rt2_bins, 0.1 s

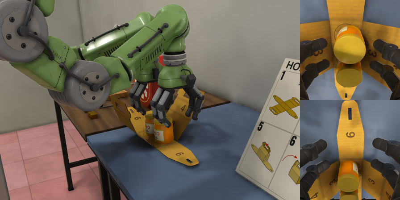R 384 -115 110, 0 0 -100, -100 10 0, 65, tips 18 -41 142, 18 41 143, -18 41 143, -18 -41 143. L 410 62 89, 0 0 -100, 100 -10 0, 66, tips 18 41 143, 18 -41 142, -18 -41 142, -18 41 143. Base. Camera -110 -845 439, 47 83 -29, 86 -51 -8

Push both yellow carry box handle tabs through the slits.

0 128 128 128 128 128 128 122 128 128 128 128 128 128 128 128 128 128 128 128 127 128 122 128 128 128 136 128 128 128 128 128 128 128 128 128 128 128 128 128 128 128
